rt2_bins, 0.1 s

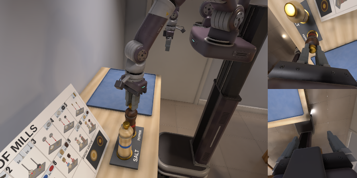R 266 -211 1064, 0 0 -100, 0 -100 0, 94. L 410 489 1019, 0 0 -100, 81 -59 0, 24. Base. Camera 346 1034 1431, 10 -85 -52, -98 -16 8

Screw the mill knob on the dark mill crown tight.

0 128 128 128 128 128 128 0 128 128 128 128 128 128 163 128 128 128
